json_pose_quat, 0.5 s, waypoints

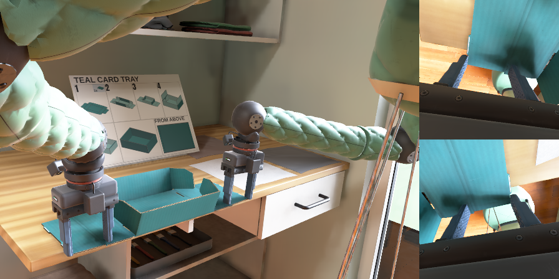R 492 -12 815, 1 6 -100, -12 -99 -6, 71. L 541 403 815, -1 -6 -100, -12 -99 6, 71. Base. Camera -84 812 1221, 62 -74 -25, -75 -65 7
{"right": {"position": [0.492, -0.012, 0.815], "rotation": [0.030, -0.998, 0.060, -0.003], "gripper": 0.071}, "left": {"position": [0.541, 0.403, 0.815], "rotation": [0.029, 0.998, -0.059, -0.003], "gripper": 0.071}, "base": [0.000, 0.000, 0.000]}

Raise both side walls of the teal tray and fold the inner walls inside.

{"right": {"position": [0.491, -0.020, 0.816], "rotation": [0.094, -0.994, 0.060, -0.009], "gripper": 0.064}, "left": {"position": [0.542, 0.411, 0.817], "rotation": [0.094, 0.994, -0.059, -0.003], "gripper": 0.064}}
